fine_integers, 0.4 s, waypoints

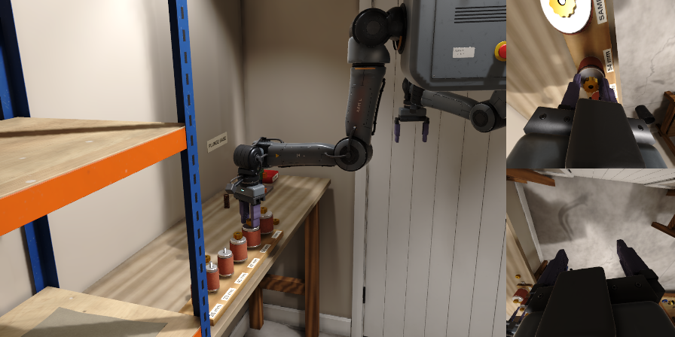R 534 8 255, 0 0 -100, 0 -100 0, 94. L 47 595 108, 0 0 -100, -67 -75 0, 37. Base. Camera -1302 432 668, 96 10 -27, 10 -99 -4
53445,837,25535,-31413,2,2,9400,4732,59536,10817,-29344,11217,25,3694,0,0,0

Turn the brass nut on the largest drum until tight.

53462,815,25556,-31416,2,-1,9400,4767,59505,10793,-29346,11207,25,1737,-9,5,0
